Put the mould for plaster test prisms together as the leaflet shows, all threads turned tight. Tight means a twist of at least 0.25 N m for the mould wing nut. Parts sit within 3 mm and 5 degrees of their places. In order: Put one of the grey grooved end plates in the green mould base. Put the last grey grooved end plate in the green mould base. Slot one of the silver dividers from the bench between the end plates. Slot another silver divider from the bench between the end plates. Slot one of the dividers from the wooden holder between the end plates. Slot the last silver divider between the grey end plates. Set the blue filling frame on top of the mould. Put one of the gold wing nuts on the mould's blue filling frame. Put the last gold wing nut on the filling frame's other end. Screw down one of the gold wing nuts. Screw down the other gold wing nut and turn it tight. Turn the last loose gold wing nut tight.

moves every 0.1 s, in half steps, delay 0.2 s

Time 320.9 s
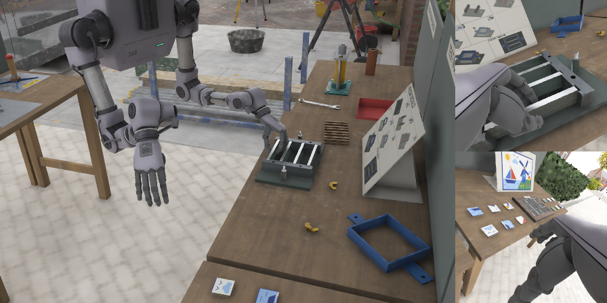C530 R449669497512599492510491401096t515488623i526605624m505606625r484606622l460602603e400670579 L537709619490592463408505539021t515471625i522435625m505436626r487433621l468435609e452673692

L523404505r500503500
L530400505
L532396505
L532402505
L528416504
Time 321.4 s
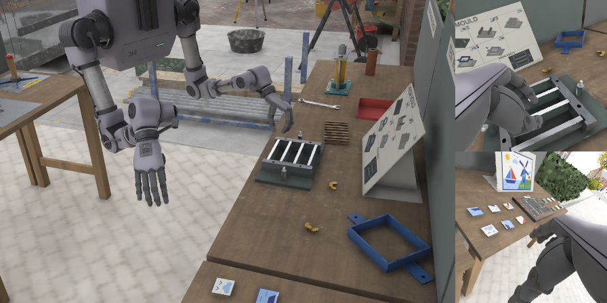C530 R449669497512599492510491401096t515488623i526605624m505606625r484606622l460602603e400670579 L542686619490593463408506539020t516470624i522435625m505436626r488435622l468435609e463672694

L522436503
L512462503
L504486501
hold
hold
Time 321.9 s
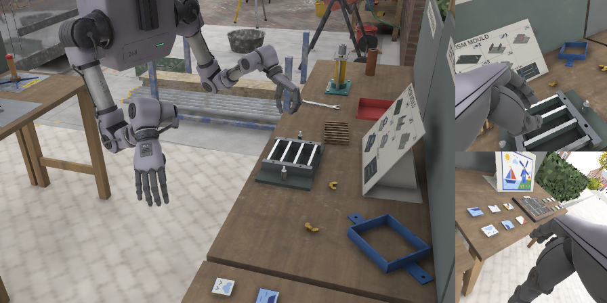C530 R449669497512599492510491401096t515488623i526605624m505606625r484606622l460602603e400670579 L548670620490593464408505539020t516470624i522435625m505436626r488435622l468435609e479668698

B500499500
B500497504
L500500500 B500494512
B499489521
B499484530
